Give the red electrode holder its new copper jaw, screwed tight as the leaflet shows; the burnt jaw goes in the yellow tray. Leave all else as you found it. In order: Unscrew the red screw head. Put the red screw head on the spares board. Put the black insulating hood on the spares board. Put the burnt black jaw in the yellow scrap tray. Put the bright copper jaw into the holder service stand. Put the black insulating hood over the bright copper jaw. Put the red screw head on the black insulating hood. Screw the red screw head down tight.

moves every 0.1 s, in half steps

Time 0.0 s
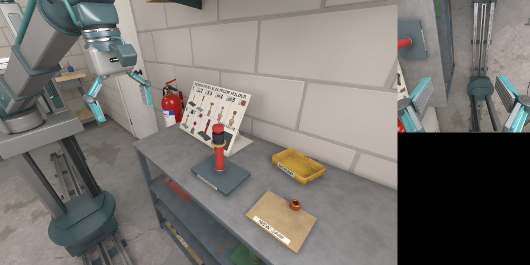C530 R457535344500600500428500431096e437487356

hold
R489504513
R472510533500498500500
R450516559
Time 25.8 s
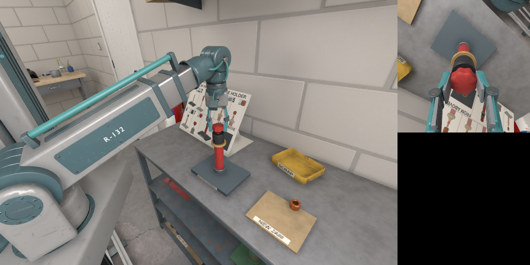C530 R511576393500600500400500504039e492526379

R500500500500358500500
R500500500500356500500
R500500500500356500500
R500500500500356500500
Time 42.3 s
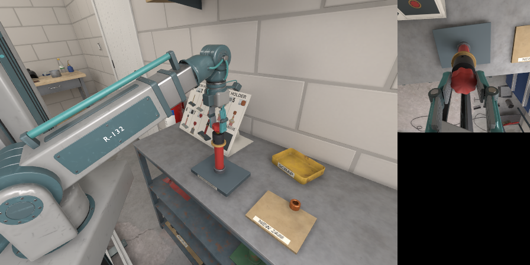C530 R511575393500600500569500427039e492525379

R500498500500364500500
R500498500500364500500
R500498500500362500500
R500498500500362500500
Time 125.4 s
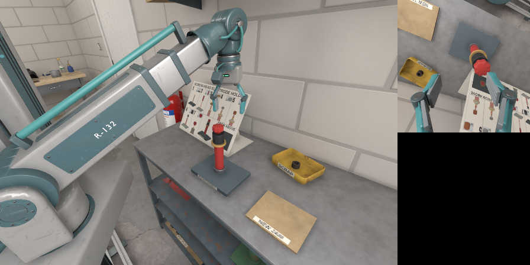C530 R519556384500600500408500539073e500509372

done
